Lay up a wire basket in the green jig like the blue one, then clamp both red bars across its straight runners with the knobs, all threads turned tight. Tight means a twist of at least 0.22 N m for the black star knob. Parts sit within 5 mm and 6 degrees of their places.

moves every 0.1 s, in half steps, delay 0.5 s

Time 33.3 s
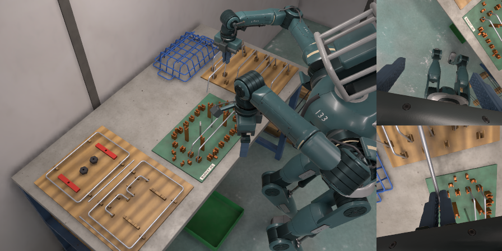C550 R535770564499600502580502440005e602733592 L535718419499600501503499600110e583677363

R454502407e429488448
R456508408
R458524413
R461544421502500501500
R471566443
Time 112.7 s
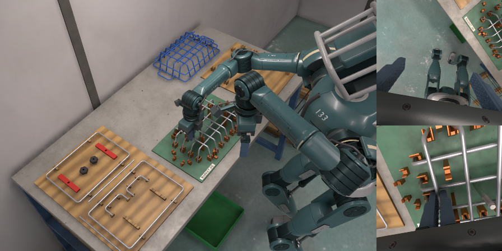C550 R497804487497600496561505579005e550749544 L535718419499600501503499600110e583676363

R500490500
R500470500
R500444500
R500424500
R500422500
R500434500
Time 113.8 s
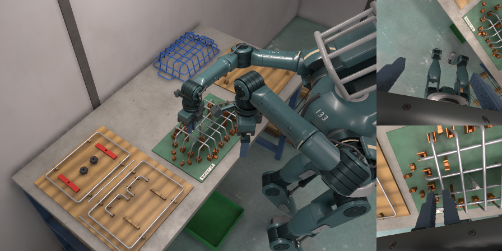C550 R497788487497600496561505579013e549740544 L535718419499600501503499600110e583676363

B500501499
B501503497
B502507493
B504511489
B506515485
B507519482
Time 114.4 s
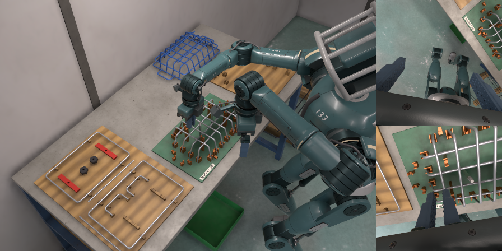C550 R497784487497600496561505579013e549739544 L535718419499600501503499600110e583676363

B508522479
B510525476
B511527473
B512530470
B513532468
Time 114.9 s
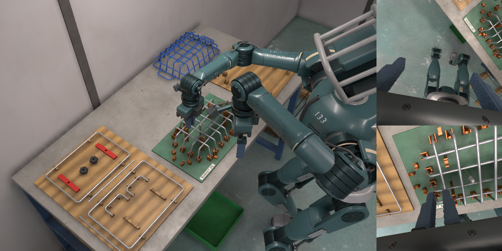C550 R496784487497600496563505577013e550739542 L533718418499600501506499600110e578676360

B514534466
B514536465
R500500500 B515537464
B515538463
B515538462
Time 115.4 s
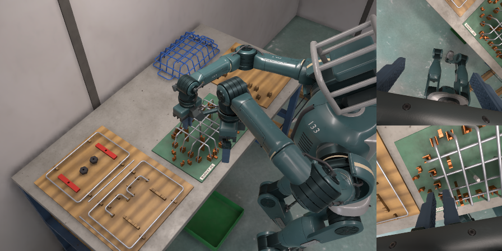C550 R493784486497600497571505570013e552739535 L522718414499600501516499599110e559676350

B515538462
B516538462
B516538463
B515537464
B514535465
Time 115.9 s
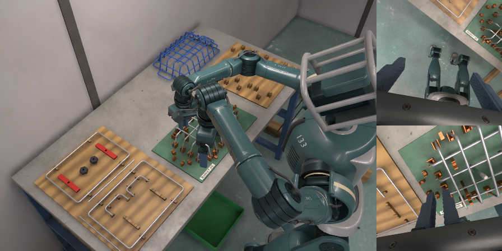C550 R489784485496600497579505561013e554739527 L509718410499600501528499596110e540676343

B513533467
B512531469
B511529472
B510527474
B509524477
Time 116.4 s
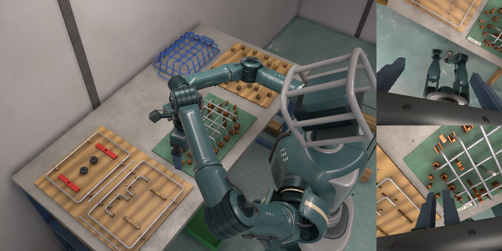C550 R484784485496600498588505548013e554739516 L492718408500600501543499590110e511676337

B508520480
B507516483
B505513487
B504510491
B502506494
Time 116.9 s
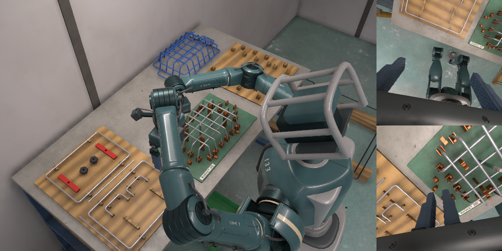C550 R481784486496600498592505539013e554739510 L481718408500600501551499586110e495676335

hold
hold
hold
hold
R499500497500500500508 L496504498500500500460
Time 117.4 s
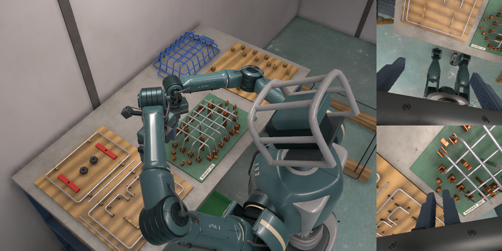C550 R479784486496600498594505533013e553739506 L474718408500600501557499582110e484676335

R501500487502496501500 L489520491501500503460
R503502473506492501500 L477540483503502503460e477528474
R506504459508486501500 L464562473506502507460e467546461
R505504450510482502500 L454578466507502510460
R507504442512482503500 L450584464507502510460
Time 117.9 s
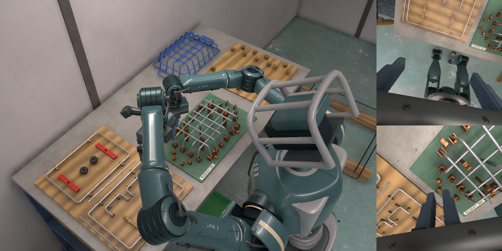C550 R479784487496600498594505533013e554739506 L474718408500600501557499582110e484676335

R508502438513480506500 L450586464507502510460
R507504435513478506500 L451588463507502510461e475570449
R507504435511478505500 L451588463507502510500e481570450
R507506435511480505500 L449588462507502510500e489566451
R507508435511480505500 L448586464507502510500e491576452
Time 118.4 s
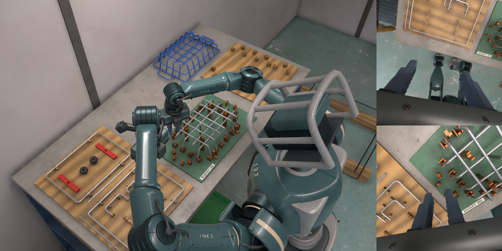C550 R480785477494600504590504544021e551739504 L466733402494600505558500582065e477688325

R505514436512478508500 L450586464507502510500
R504522438512478508500 L450588464508502510500e504576453
R506532443510478507500 L454590466508502510500
R504542451510480507500 L459594468507502510500
R502552461507482508500 L465596475507502510500
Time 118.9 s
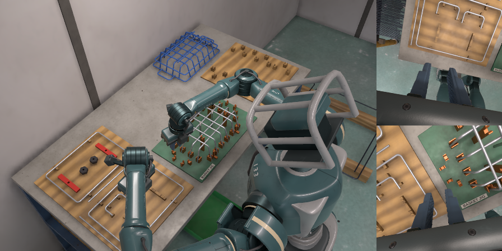C550 R482786459487598514580502561021e546739500 L452757392486598511560499580021e472707311

R501558468506484507500 L471598481507502510500e507544484
R503558479 L478600486506500507500e501542492
R503556488502496501500 L485598489505500504500e496536498
R500546496 L492582494
R501536498 L497562497
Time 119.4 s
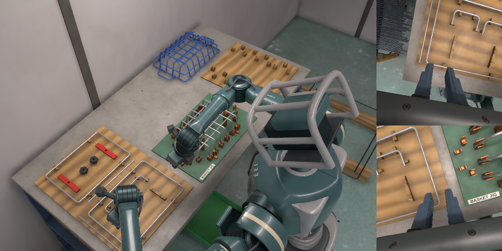C550 R483792445478595520567500574021e541741494 L441779384478596518561499579021e473721303

R500520500 L500534500
R500506500
hold
hold
hold
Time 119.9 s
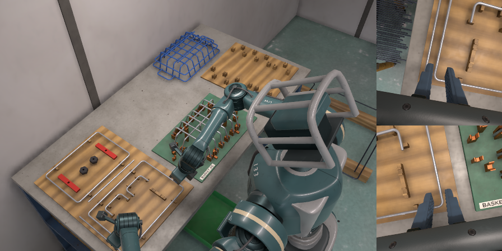C550 R484808440473594521561500579021e540749491 L435806380473594522562499579021e473731302

R500512500 L501512498499500502500
R503526499499502502500 L502526496
R503530499 L502530496
R500528500 L501526498
R500524500 L500524500
R500520500 L502522501
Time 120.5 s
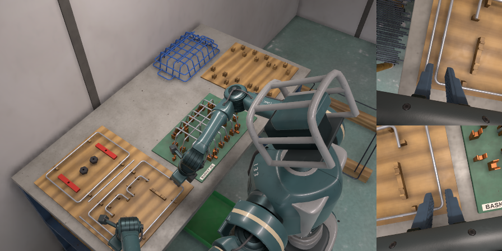C550 R484810440473594521561500579021e540749491 L435809380473594522561499579021e473731302

R500516500 L500518500e497510501
R500514500e501508498 L500514500e501514498
R500508500e501506498
Re501504498
hold
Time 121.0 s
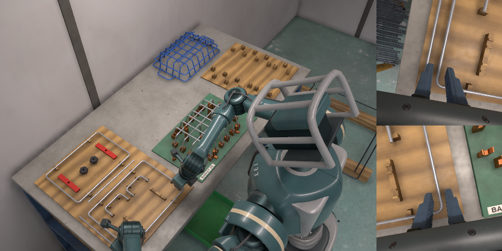C550 R484816440473594521562501579021e540752490 L436816380472594521561500579021e471732304

R500500500
R500500500500500500479 L500502500500500500479
hold
hold
hold
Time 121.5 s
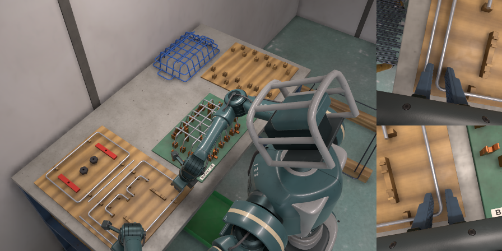C550 R484819440473594521562501579021e541755490 L436818380472594521561500579021e471735304

hold
hold
R500496500 L500496500
R500482500 L500480500
R500462500 L500462500
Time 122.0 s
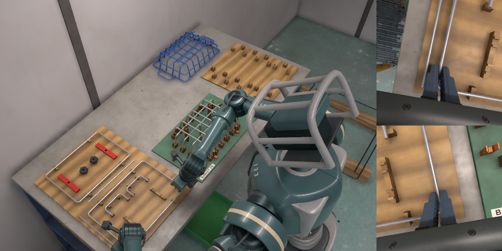C550 R484819440473594521562501579006e541755490 L435819380472594521561500579006e471735304

R500438500 L500438500
R500420500 L500420500
R505408504 L505406504
R511404514 L511404514
R531420538 L529420537
R549444562 L549444562e474476532
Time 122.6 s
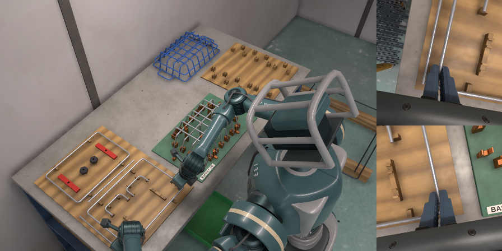C550 R484812440473594521562501579005e540751491 L436811380472594521561500579006e473733302

R561468578 L562468576e462472555
R566486582 L566486582e457470571
R568496583 L568496583
R566500582 L568500583
R566500582 L568500583
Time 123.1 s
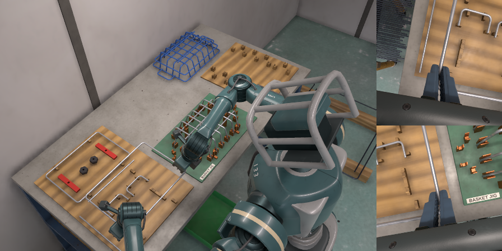C550 R490790447472594520562501579005e546739500 L442790387472594521561500579006e472729303

R568502583 L568500583
R568500583 L568498583
R566500582 L568500583e485488612
R566500582501500498500 L569500581e495488614
R566500582 L570500584e504488614
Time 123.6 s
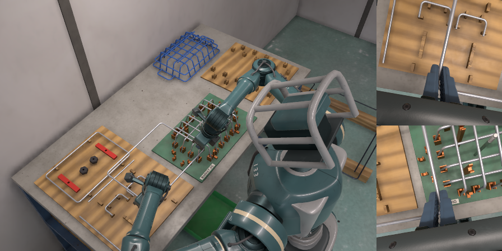C550 R508788470472594520561501579005e572738516 L460788409472594521561501579006e461722326

R566500582 L570500584
R566498582 L568498583
R566500582 L568500583503502499500
R564502582 L569502581
R564510582 L569508581
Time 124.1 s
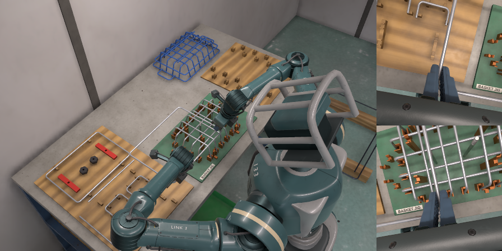C550 R526789492473594520561500579005e605737521 L478788432472594521561501579006e458719357

R561520578 L566518578
R552542565 L555542567
R539562550 L541562551
R518566528 L523566528
R505558509500500500500 L508556510
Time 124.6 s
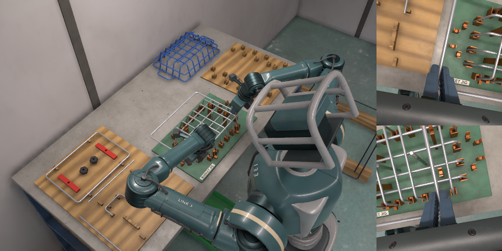C550 R544790514473594520561500579005e633735513 L496789454472594521561500579006e466721385

R496534498 L500532500
hold
L501500498
L500498500500500500500
L500498500
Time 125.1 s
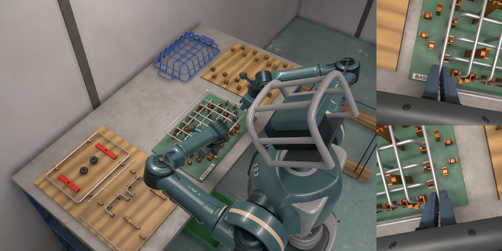C550 R553804525473594521561500579005e641735509 L505803465472594521561500579006e474730399

hold
R496502498 L500500500
R496514498501500503500 L500512500
R495526498 L498526499
R495532496 L498532499
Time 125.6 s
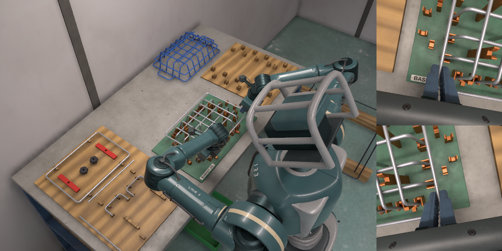C550 R553805525474594521561500579005e641735509 L505805465473594521561500579006e474731399

R495532496 L500532500501500503500
R496528498 L500528500
R497526497 L502524501
R497524497 L502522501
R497522497499500502500 L500520500
R496520498 L500518500
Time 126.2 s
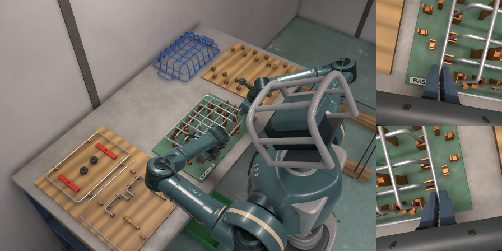C550 R553811525473594521561500579005e639736510 L504810465472594521561500579006e475734400

R496516498 L502516501
R498514499 L502512501
R499512497 L502510501
hold
hold
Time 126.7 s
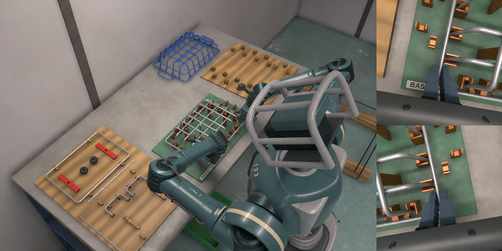C550 R553817525473594521561500579005e638737511 L504816465471593521561501579006e476737400

hold
R499502497498500499510 L502502501499500497510
R499502497498500499509 L502502501499500497509
hold
hold
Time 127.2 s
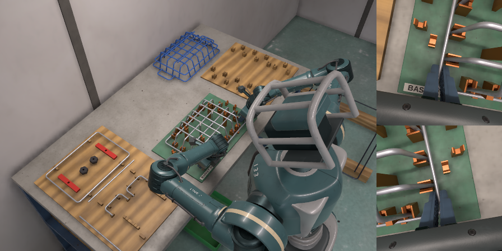C550 R553820525472594521561500579005e637738512 L504819465471593522561501580006e476739401

R500498500 L498498499
R500482500 L498482499
R500462500 L498462499
R500442500 L500440500
R500426500 L501426498
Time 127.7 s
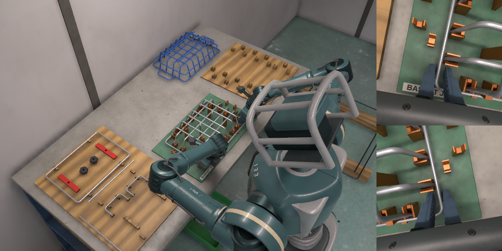C550 R553820525472594521561501579014e637738512 L505820465472593521561500580015e476739401

R500416500 L500416500
R500412500 L500412500
R500412500 L500412500
R500418500 L500418500
R502434501 L500434500
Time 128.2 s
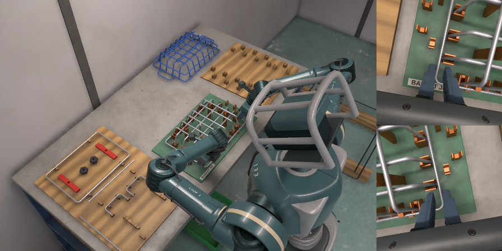C550 R553811525472594521561501579014e639736511 L505810465472593521561500580015e475735400

R502452501 L500450500
R500474500 L500474500
hold
L499500502
hold
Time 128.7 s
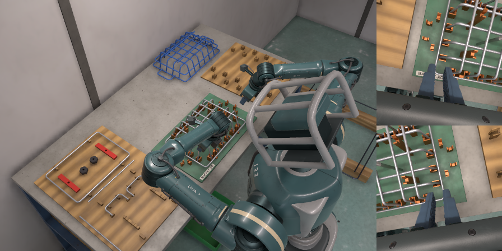C550 R553788525472594521561500579014e643733508 L505787465472594522561500580015e474722397

hold
B500505500
B500513500
B500521500
B500526500
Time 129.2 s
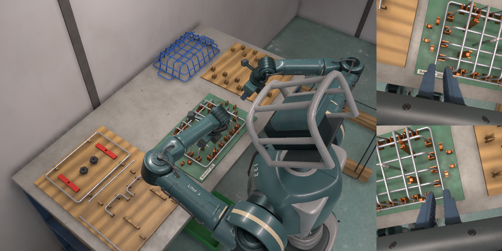C550 R553783525472594521561500579014e643733508 L505782465472594521561500580015e474719396

B499525500
B499520500
B500511500
B503506500
B511508500
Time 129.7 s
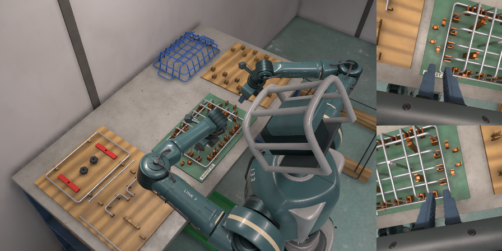C550 R549783520472594521561500579014e640733504 L501782460472594521561500580015e471719392

B520516500
B528523500
B529526500
B525523500
B517515500
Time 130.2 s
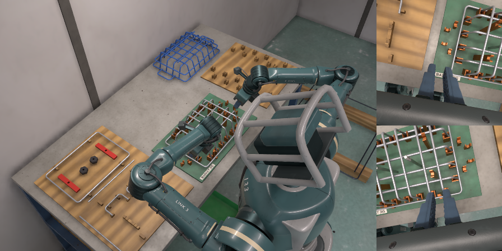C550 R544783514472594521561500579014e635733496 L496782454472593521561500580015e466719385

hold
hold
hold
hold
hold
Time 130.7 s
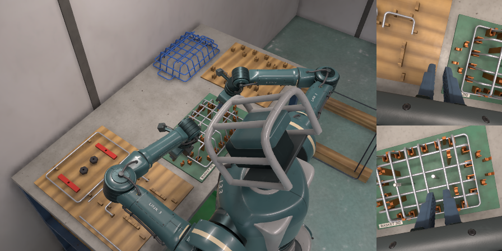C550 R525783512473594521561500579014e616733495 L477782452472594521561500580015e447719383

hold
hold
R479500493500500500507 L480500495500500500507
R456500487502500501500 L457502489502500501500
R430502479503500503500 L432502480503500503500
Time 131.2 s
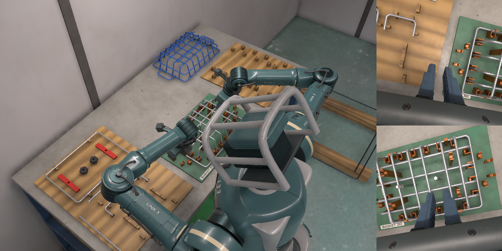C550 R526783512472594521561500579014e616733495 L478782452472594521561500580015e447719383

R417502476503500503500 L417502476
R407502473503500503500 L408502476503500503500
R403502472503500503500 L406504475503500503500
R404502470503500503500 L404502474503500503500
R404502470503500503500 L404502474503500503500
R403502472503500503500e397506510 L404502474502500505500
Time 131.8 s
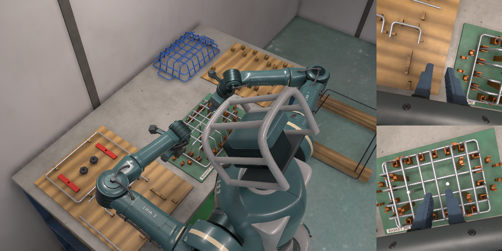C550 R517784509471593522561500579021e608735499 L470783450471593522561500580022e443719377

R403502472503500503500 L404502474502500505500
R403500472504500506500 L404502474503500503500
R403502472 L404502474503500503500
R403502472503500503500 L404502474503500503500
R403502472505500504500 L404502474503500503500
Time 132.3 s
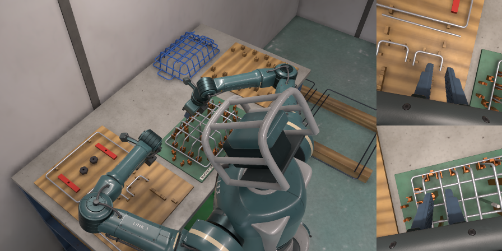C550 R489784501468592524561500579021e576740508 L442783442468591525561500579022e434721358

R404500470504500506500 L404502474503500503500
R404502470502500505500 L406502475502500505500
R405510472503500503500 L408510476502500505500
R407520473503500503500 L408520476505500504500
R413538474502500505500 L416540477505500504500
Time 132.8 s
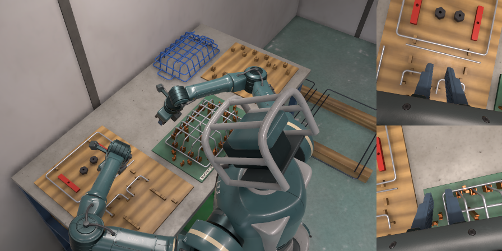C550 R463785493466590527561500579021e549741504 L416784435465590527561500579022e431724345

R427558478504500506500 L430558479
R447576485 L451574487501500503500e499534508
R467582491 L470580493501500503500
R484576497 L486572496
R494558499 L496554498
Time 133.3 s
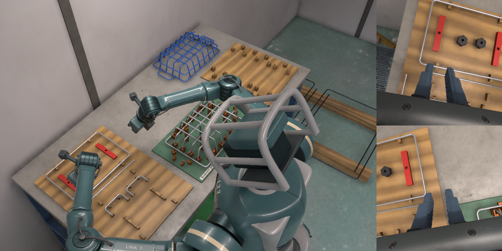C550 R440787486463588529561500579021e531742496 L393786429462588529561500579022e430727341

R500532500 L500528500
hold
hold
L500500500
R500502500 L500502500
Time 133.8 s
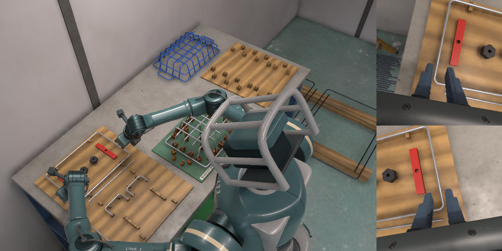C550 R426807482461587530562500579021e520752485 L381806425460587530561500579022e430738343

R503512499 L500514500
R503526499 L501524498
R503530499 L501530498
R501528498 L502528501
R501524498 L502524501
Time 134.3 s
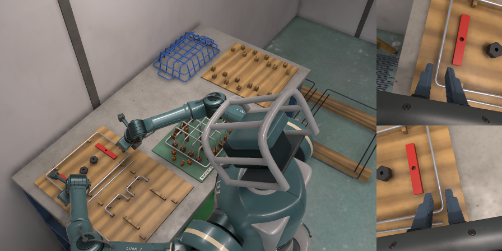C550 R427810482461587530561501579021e520752485 L381808425460587530561501579022e430739343

R500522500 L500522500
R500518500 L500518500
R500512500 L500512500
R500506500 L500506500
hold
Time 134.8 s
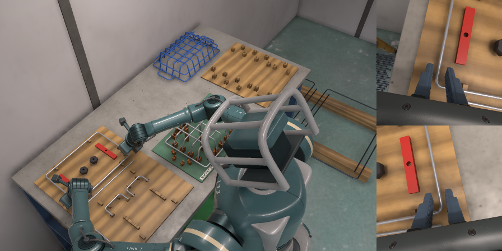C550 R427816482461587530561501579021e520755484 L381815425460587530561501579022e430741344

hold
hold
R500500500500500500479 L500500500500500500479
hold
hold
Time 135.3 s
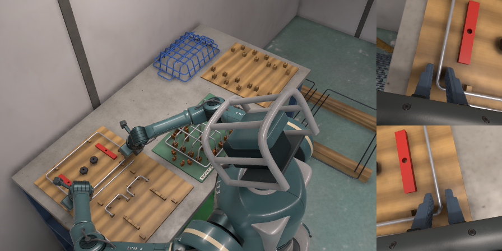C550 R427820482461587530561501579021e520757483 L381818425460587530561501579022e431744345

hold
hold
hold
R500490500 L500490500
R500472500 L500474500
R499448502 L500448500
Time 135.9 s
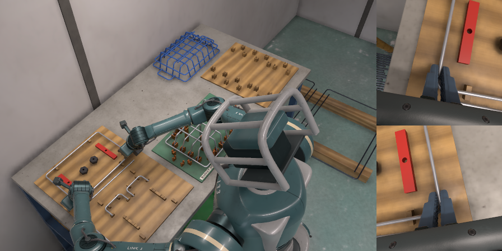C550 R427820482461587530561501579006e520757483 L381818425460587530561501579006e431744345

R500426500 L500426500502502501500
R500410500 L500408500
R500398500500496500500 L501398498
R505400494500492500500 L516400485500496500500
R515412476502488501500 L536412459500490500500e502448448
R521438463502486501500e511480514 L544438445500490500500e505458436
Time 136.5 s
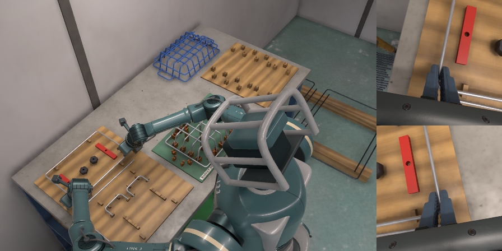C550 R427814482461587530562501579006e520754484 L381813425460587530561501580006e430741344

R522468462500488500500 L543468445500492500500
R519488463500490500500 L537488451500492500500
R520492465500492500500 L537494453500494500500
R521494463500492500500 L537496451500494500500
R519496463500490500500 L536498450500494500500
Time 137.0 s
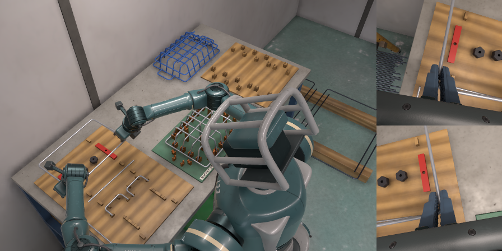C550 R429788479459587528557500582006e522741489 L386786420459586528557500582006e430726332

R519500463500490500500 L535500452500494500500
R521500463500492500500 L537502453500494500500
R521500463500492500500 L537500451500494500500
R519500463500490500500 L537500453500494500500
R519500463500490500500 L535500452500494500500
